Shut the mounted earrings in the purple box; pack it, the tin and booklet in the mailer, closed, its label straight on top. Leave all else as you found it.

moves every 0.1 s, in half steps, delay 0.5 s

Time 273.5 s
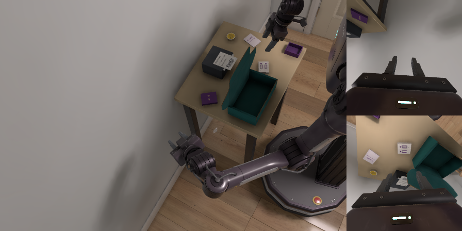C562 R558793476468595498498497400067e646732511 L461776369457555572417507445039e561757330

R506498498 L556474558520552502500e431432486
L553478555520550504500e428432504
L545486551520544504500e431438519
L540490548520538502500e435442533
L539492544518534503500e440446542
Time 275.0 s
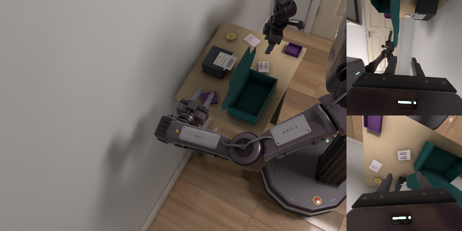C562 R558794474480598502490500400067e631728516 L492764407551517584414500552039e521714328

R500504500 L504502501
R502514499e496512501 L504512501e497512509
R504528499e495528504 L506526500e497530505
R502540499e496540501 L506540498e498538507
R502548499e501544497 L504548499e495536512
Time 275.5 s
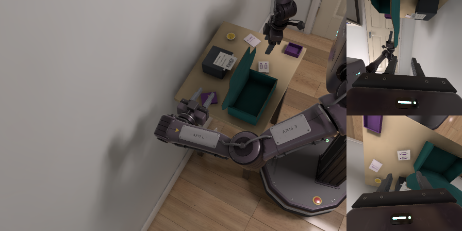C562 R558794474480598502490500400067e631728516 L492764406551517584414500552039e521715327

R502544499e501542497 L504542501e495534512
R503538501e497540499 L504536501e496534508
R502536499e497540499 L504534501e497536505
R502534499e496540499 L506532498e497536505
R502534499e496540499 L506534498e497536505
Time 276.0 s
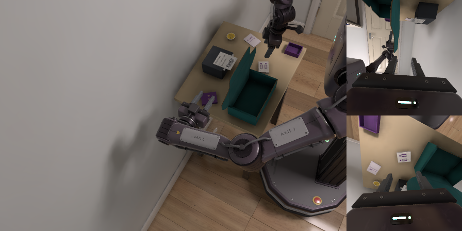C562 R558801474480598502490500400067e631733517 L492772406551517584414500552039e521720328

R502538499e497540499 L504536499e498536507
R502536499e497540499 L504534501e497536505
R502536499e497540499 L504534501e497536505
R502536499e497540499 L506534498e497536505
R502532499e496538501 L506530498e499536503
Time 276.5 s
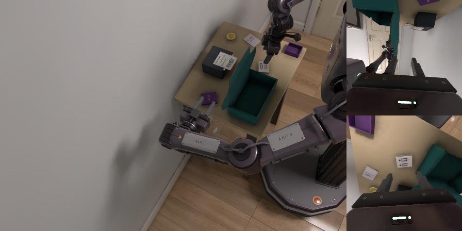C562 R558813474480598502490500400067e632744517 L492783406551517584414500552039e521731329

R502520499e492534502 L504520501e499534498
Re494520500 Le498516501
hold
L506498500
R504502499
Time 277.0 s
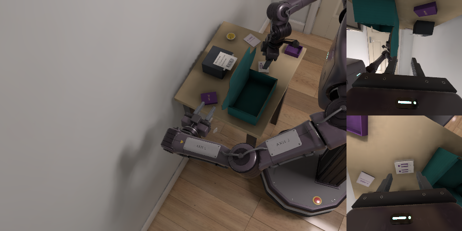C562 R558824474479598502490500400067e632757517 L492794406551517584414500552039e521743329

hold
R502502499500500500512
R501506497
R501512497e497496503
R501514497e495492506
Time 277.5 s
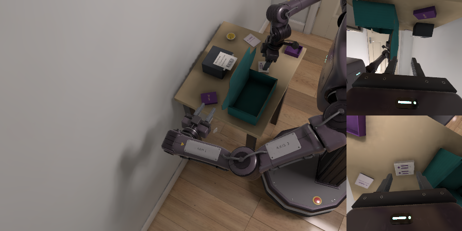C562 R558825474480598502490500400067e631759517 L492795406551517584414500552039e521746328

R500514500e495494506
R500516500e497496503
R499520498e499498503
R501524497e498500501
R502522499e499500503
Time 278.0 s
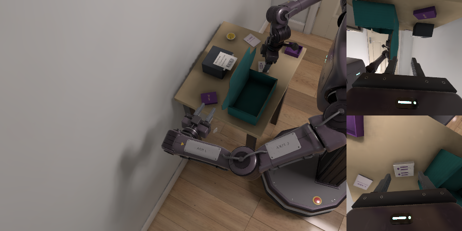C562 R558827474480598502490500400079e631758517 L492795406551517584414500552039e521746328

R502512499501500502500
hold
hold
R502498499500500500480
hold
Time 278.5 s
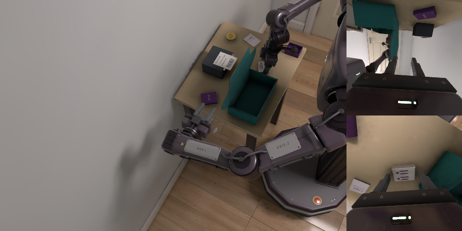C562 R558833474480598502490500400079e631757518 L492795406551517584414500552039e521746328

hold
hold
hold
hold
hold
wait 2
